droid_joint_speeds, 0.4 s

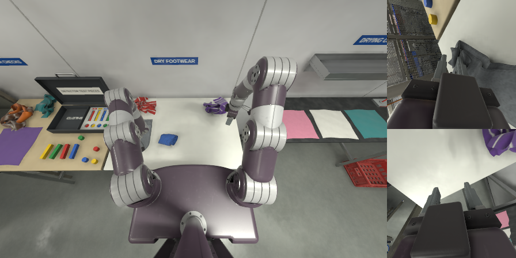R joints 5 48 -9 111 0 28 -75, 471 -226 1013, 1 0 -100, 94 -35 1, 60. L joints 19 74 2 104 -73 54 90, 290 450 899, -47 66 -59, 34 -47 -81, 25. Torso joints 829. Base. Head 0 60. Camera 10 2 1688, 50 0 -87, 0 -100 0

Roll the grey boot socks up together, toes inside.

[0.00, 0.00, 0.00, 0.01, 0.00, 0.00, 0.01, 0.36, 0.02, -0.32, -0.01, 0.24, 0.08, -0.31, -0.11, 0.65, 0.000, 0.000, 0.000, 0.000, 0.00, 0.00]
